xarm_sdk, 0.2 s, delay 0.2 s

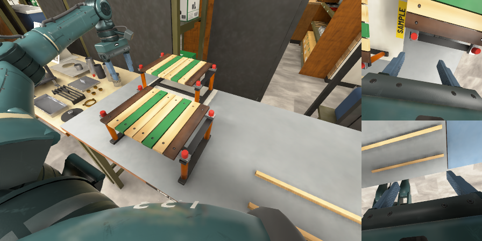R 329 -378 260, 0 0 -100, 0 -100 0, 110. L 475 524 231, 0 -15 -99, -100 1 0, 75. Base. Head 30 45. Camera 100 40 513, 62 35 -70, 49 -87 0
right.set_servo_cartesian([329.3, -378.1, 260.0, 180.0, 0.0, -0.1])
right.set_gripper_position(850)
left.set_servo_cartesian([475.3, 524.5, 230.5, -179.8, -8.4, -90.9])
left.set_gripper_position(583)
base.move(0.0, 0.0, 0.0)
head.move(29.6, 44.7)

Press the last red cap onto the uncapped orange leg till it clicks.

right.set_servo_cartesian([329.2, -378.0, 259.7, 180.0, 0.0, -0.1])
left.set_servo_cartesian([439.9, 573.6, 256.7, -180.0, -1.2, -90.8])
left.set_gripper_position(695)
base.move(0.0, -0.3, 0.0)
